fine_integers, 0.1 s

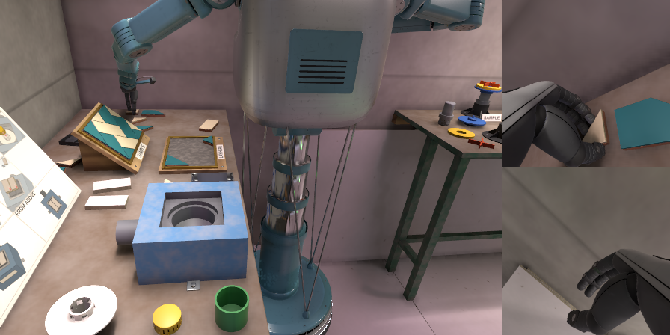R 369 -310 212, 0 0 -100, 100 -1 0, 32, tips 15 23 124, 24 70 125, 7 70 126. L 458 582 19, 0 0 -100, -93 -37 0, 24, tips 15 -24 124, 24 -67 125, 6 -59 125. Base. Camera -956 294 490, 87 -14 -47, -14 -99 5
36887,-31000,21185,-22274,-22110,-9,3152,1483,2329,12440,2368,6953,12514,674,7009,12553,45778,58162,1894,-26026,17584,-11,2408,1492,-2410,12430,2372,-6698,12532,625,-5937,12517,0,0,0

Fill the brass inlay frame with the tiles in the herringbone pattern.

36884,-31002,21189,-22276,-22110,-11,3148,1494,2333,12441,2366,6959,12512,672,7002,12551,45771,58167,3041,-26032,17579,-10,864,1592,-3364,12228,2293,-6114,12408,620,-5358,12304,2,-6,-2
